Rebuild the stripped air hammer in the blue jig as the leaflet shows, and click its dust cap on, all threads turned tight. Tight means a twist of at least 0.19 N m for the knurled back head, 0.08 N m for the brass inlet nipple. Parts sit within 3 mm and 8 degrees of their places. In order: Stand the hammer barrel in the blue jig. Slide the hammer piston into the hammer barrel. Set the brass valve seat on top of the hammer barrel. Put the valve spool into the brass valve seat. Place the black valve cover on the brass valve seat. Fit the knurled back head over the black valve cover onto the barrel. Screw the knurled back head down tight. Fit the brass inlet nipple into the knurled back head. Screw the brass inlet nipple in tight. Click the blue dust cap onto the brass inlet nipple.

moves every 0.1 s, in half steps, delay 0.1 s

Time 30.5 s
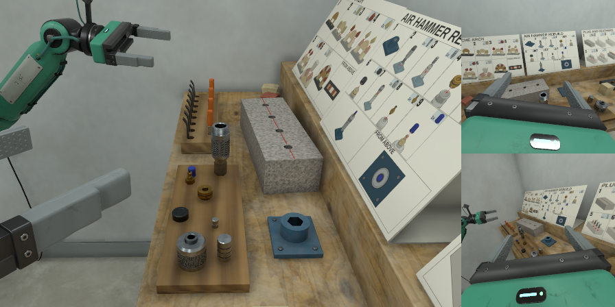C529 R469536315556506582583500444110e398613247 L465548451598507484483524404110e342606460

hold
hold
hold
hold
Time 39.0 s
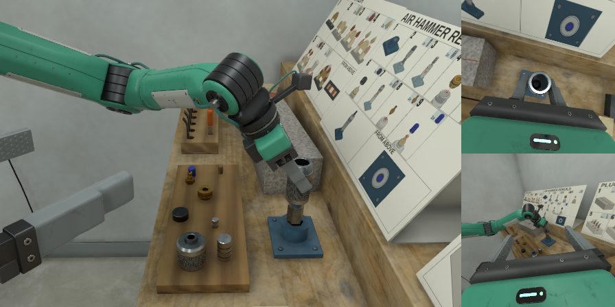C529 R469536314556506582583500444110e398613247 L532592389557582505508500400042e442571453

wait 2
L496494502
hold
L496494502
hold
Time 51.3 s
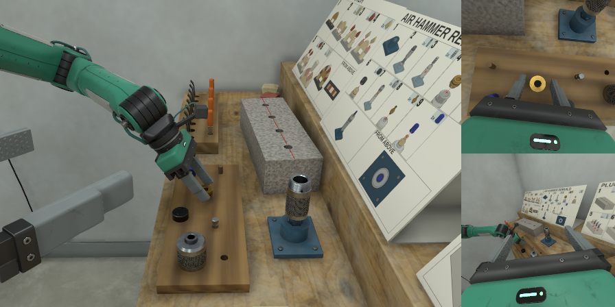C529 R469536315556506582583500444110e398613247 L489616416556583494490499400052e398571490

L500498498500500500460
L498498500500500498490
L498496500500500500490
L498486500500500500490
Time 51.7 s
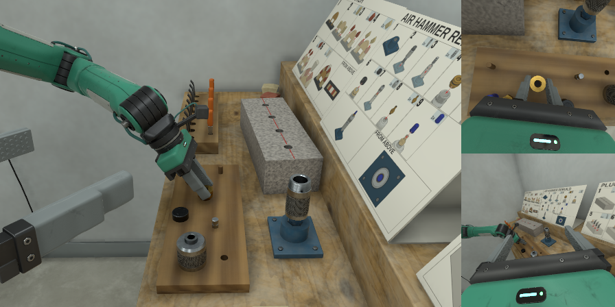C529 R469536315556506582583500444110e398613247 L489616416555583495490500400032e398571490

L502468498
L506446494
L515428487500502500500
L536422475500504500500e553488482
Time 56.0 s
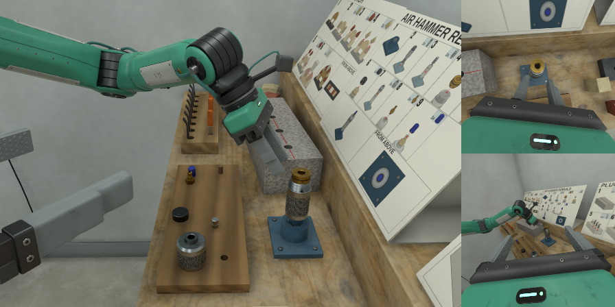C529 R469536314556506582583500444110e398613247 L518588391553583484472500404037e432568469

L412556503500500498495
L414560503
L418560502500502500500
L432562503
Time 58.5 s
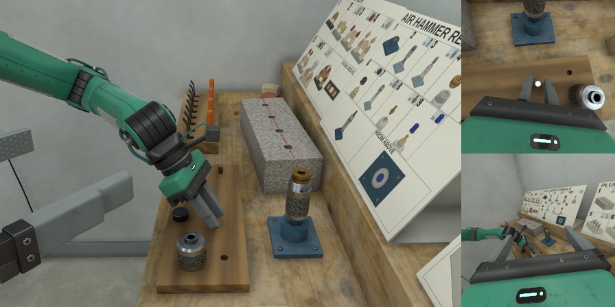C529 R469536314556506582583500444110e398613247 L495616392554582483471500404012e412580477

hold
hold
L498490498
L498476498
L502454498
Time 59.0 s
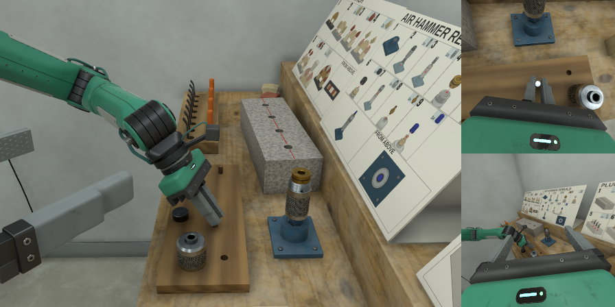C529 R469536315556506582583500444110e398613247 L495614392554582483471500404011e412579477

L510432499e528472502
L524416496
L544410495
L558412494
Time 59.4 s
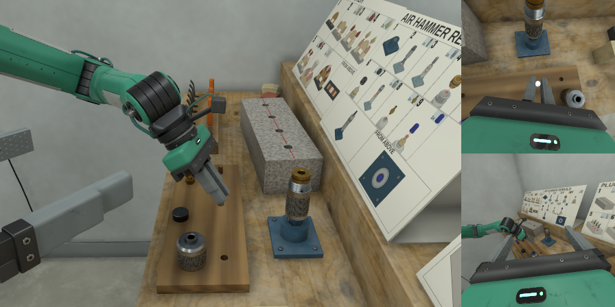C529 R469536315556506582583500444110e398613247 L500598391554582484471500404011e420573476

L568412493
L574422494
L580436494500498498500
L582456494
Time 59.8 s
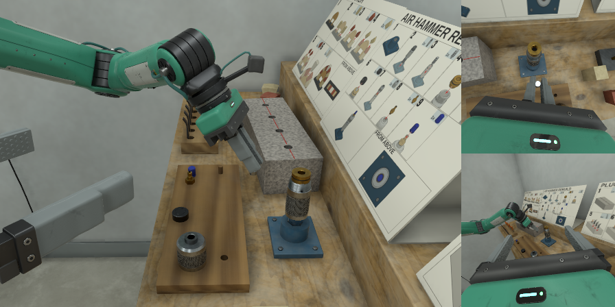C529 R469536314556506582583500444110e398613247 L517583390554582484472500404011e433567469

L582478494
L570496495
L550504496
L528504498
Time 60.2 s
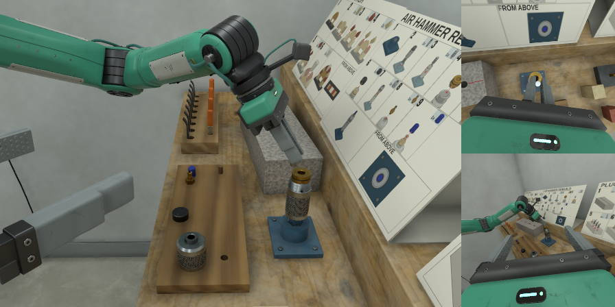C529 R470536314556506582583501444110e398613247 L532581389554582484472500404011e440564461

hold
hold
hold
hold
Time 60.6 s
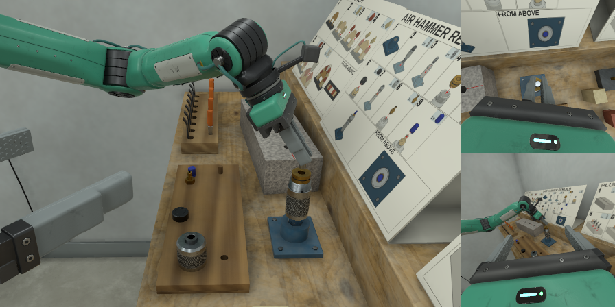C529 R469536314556506582583500444110e398613247 L533581389555582484472500404011e441564461

L498508502
L498518502500498502500
L496522502
L496518500
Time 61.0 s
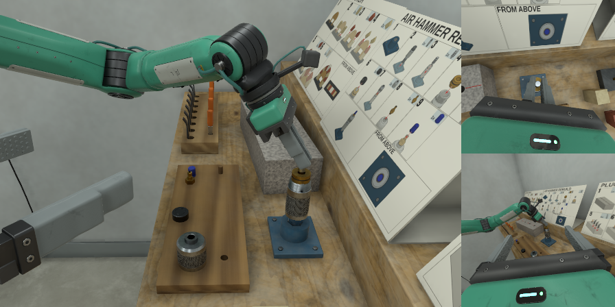C529 R469536314556506582583500444110e398613247 L533584389554583485473500404011e440565461

L498510500
L498502500
hold
hold
L498498500500500500514
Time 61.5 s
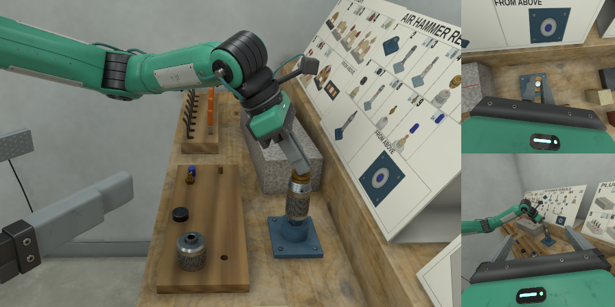C529 R469536314556506582583500444110e398613247 L533586390554583485473500404011e440566461

hold
hold
hold
L494490500
L486478501
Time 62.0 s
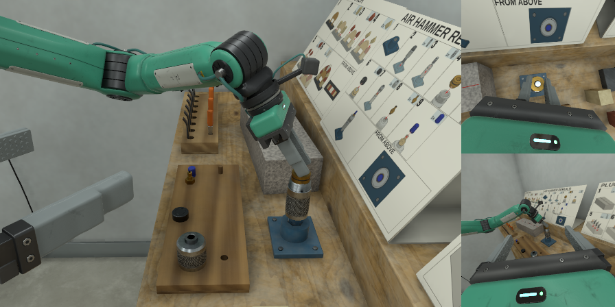C529 R469536314556506582583500444110e398613247 L533586390554583485473500404025e440566461

L470472506
L451472512500500500503
L429490515500500500507
L411520517
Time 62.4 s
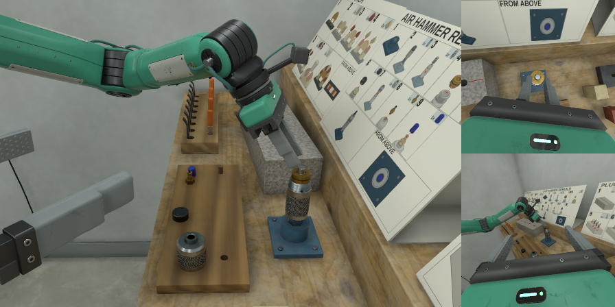C529 R469536314556506582583501444110e398613247 L526581391554582485473500404032e435565467

L403544517500498502506
L401552518
L401554516500498504505
L399554516
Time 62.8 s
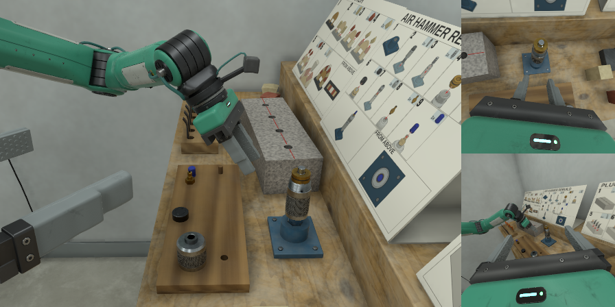C529 R469536315556506582583500444110e398613247 L505590395554583485474500403043e422570477

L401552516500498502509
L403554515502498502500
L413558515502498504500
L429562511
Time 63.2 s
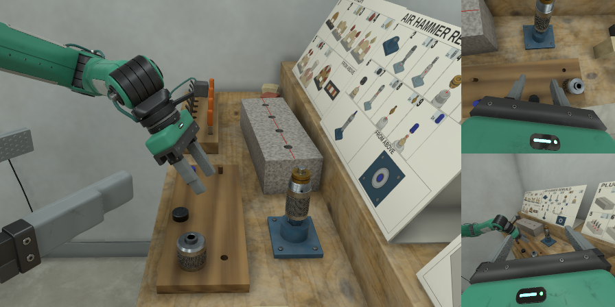C529 R469536315556506582583500444110e398613247 L485601398553584486475500403052e407572485

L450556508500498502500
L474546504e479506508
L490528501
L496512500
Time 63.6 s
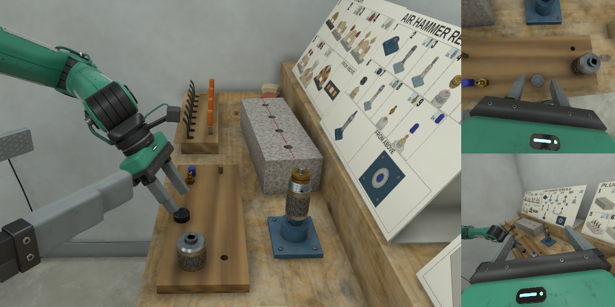C529 R469536315556506582583500444110e398614247 L476612400552584487476500403052e401574487

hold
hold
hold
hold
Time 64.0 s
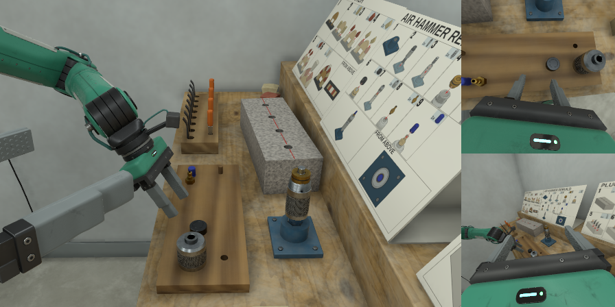C529 R469536315556506582583500444110e398613247 L476613400552584487476500403052e401574487

L502498496500504500500
L504500494500510500500
L505500492500512500500
L507500489500514498500
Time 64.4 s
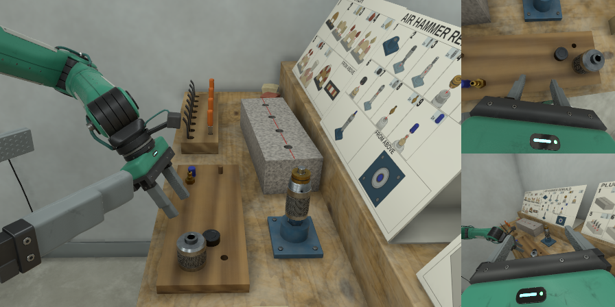C529 R469536315556506582583500444110e398613247 L476613399551585485472500404052e402573487

L507500489500516498500
L507500489500516500500
L507500489500514500500
L507500489500516500500
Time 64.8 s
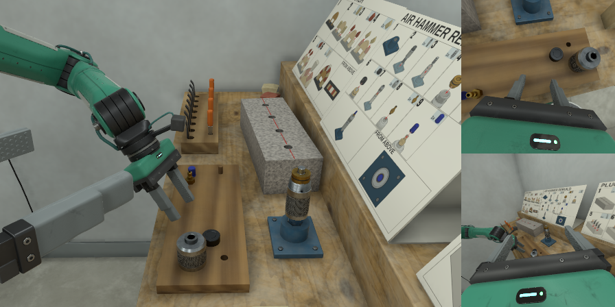C529 R469536315556506582583500444110e398613247 L478614397550584479461500408052e403573487

L505502490500516500500
L505500492500516498500
L505500490498514498500
L507500489498514500500
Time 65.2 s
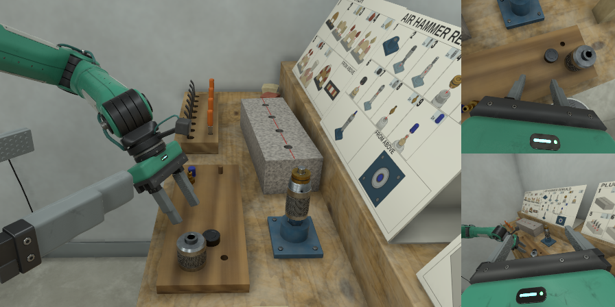C529 R469536315556506582583500444110e398613247 L480614395547584473451500413052e403572487

L507500489500516500500
L507500489500516500500
L505500490500516500500
L505500490500516498500
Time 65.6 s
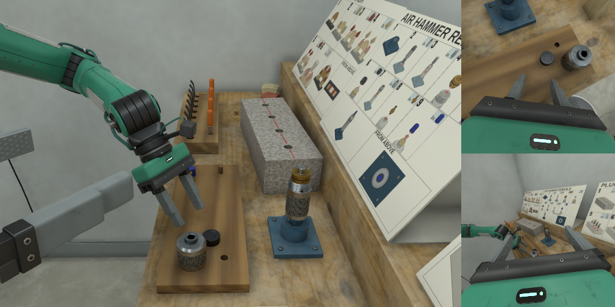C529 R469536315556506582583500444110e398613247 L482615393544584468442499419052e405571487

L505500492500514498500
L505500490498514500500
L505500490498516500500
L507502491500516500500
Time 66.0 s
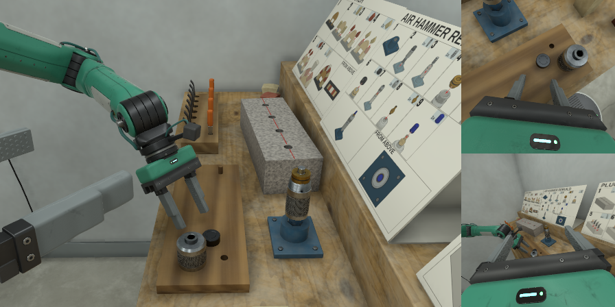C529 R469536315556506582583500444110e398613247 L483615391540583463433499426052e407570486

L507502489500516500500
L507500489500516498500e514492497
L505500492500514498500
L505500492500514500500
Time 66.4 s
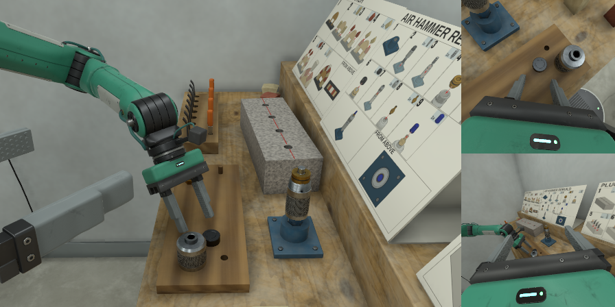C529 R469536315556506582583500444110e398613247 L485616389536583458425500434052e409569486

L505500490500516500500
L505500490500516500500
L505500490498516500500
L505500490498514500500
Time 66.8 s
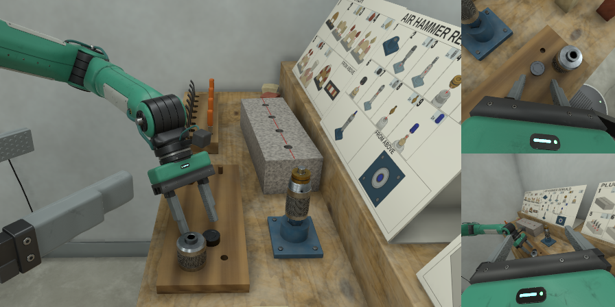C529 R469536315556506582583500444110e398613247 L487617387531583454418500443052e412569484

L505500492500514500500
L505500492500516500500
L505500492500516498500
L505502492500516498500
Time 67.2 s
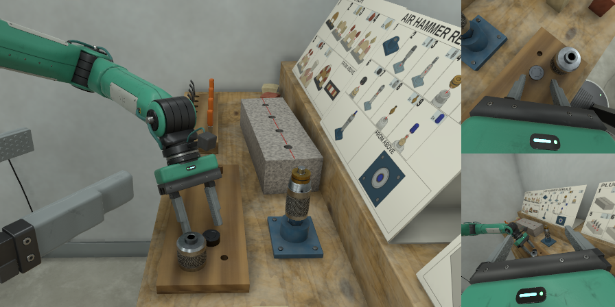C529 R469536315556506582583500444110e398613247 L489617385526583450412499453052e414569483

L503500490500516500500
L503500490498514500500
L503500492500512500500
L504500494500510500500
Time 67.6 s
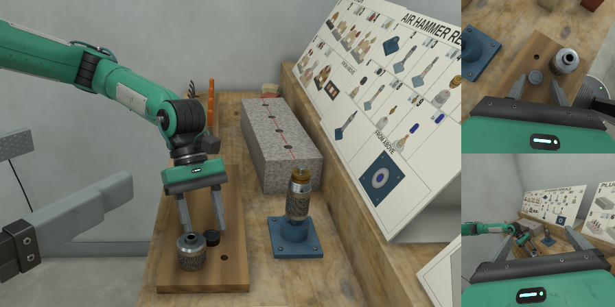C529 R469536315556506582583500444110e398613247 L490618383521582447407500463052e417569481

L502498496500506500500
L500498498
hold
hold
L502498496
